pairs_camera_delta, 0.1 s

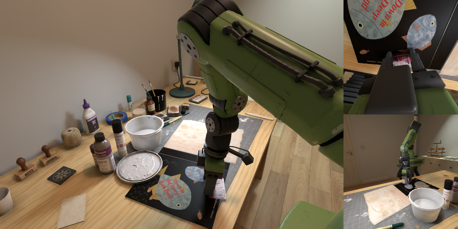R 114 216 612, -7 88 48, 14 -46 87, 48. Camera 499, -6 -89 -46

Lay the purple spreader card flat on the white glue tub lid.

position x=+11 y=+3 z=-1 rotation rx=+0.4 ry=+7.1 rz=+3.6
